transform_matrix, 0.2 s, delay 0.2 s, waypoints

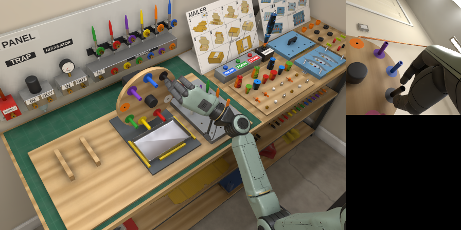R 209 -653 1060, 26 -96 3, 68 21 70, 14, tips 19 33 148, 21 80 150, 8 52 89, -13 49 80. Base. Camera 517 27 1732, -28 -61 -74, -92 39 3
matrix: 0.683 0.681 0.264 0.209 0.168 0.205 -0.964 -0.653 -0.711 0.703 0.026 1.060; gripper: 0.014; thumb: 0.019 0.033 0.148; index: 0.021 0.080 0.150; middle: 0.008 0.052 0.089; ring: -0.013 0.049 0.080
base: 0.000 0.000 0.000

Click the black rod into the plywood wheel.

matrix: 0.684 0.679 0.268 0.204 0.168 0.211 -0.963 -0.628 -0.710 0.703 0.030 1.060; thumb: 0.019 0.031 0.149; index: 0.021 0.079 0.150; ring: -0.013 0.049 0.079
base: 0.000 0.000 0.001
